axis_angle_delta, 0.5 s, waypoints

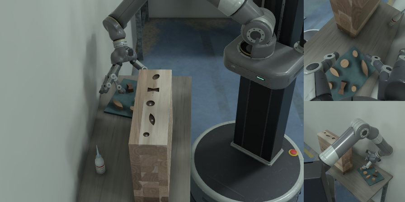R 403 -385 130, 32 56 -76, 91 -40 8, 76, tips 0 -58 176, 30 125 157, 0 41 178, -30 125 157. Base. Camera 1491 729 1444, -55 -50 -67, -65 76 -4

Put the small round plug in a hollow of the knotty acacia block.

position: -1.6 -2.3 -0.5; rotation: -0.69 0.13 0.71 11.7; gripper: 4.2; thumb: 0.0 2.1 0.0; index: 0.0 0.0 0.0; middle: 0.0 -1.6 0.0; ring: 0.0 0.0 0.0
base: 0.0 0.0 0.0
